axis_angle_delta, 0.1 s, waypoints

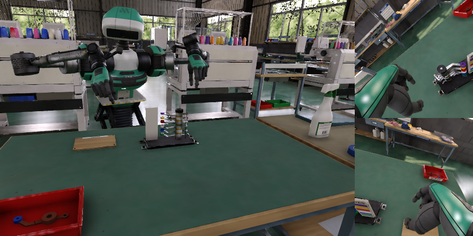R 499 -208 205, 17 32 -93, 88 -48 -1, 26, tips 15 18 124, 15 75 126, 7 43 74, -10 40 66, -21 40 59. L 564 150 251, -1 0 -100, -97 24 1, 26, tips 15 -18 124, 15 -75 125, 6 -43 74, -10 -40 66, -21 -39 60. Base. Camera 1396 -486 428, -79 52 -31, 54 84 3

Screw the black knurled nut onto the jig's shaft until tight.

done
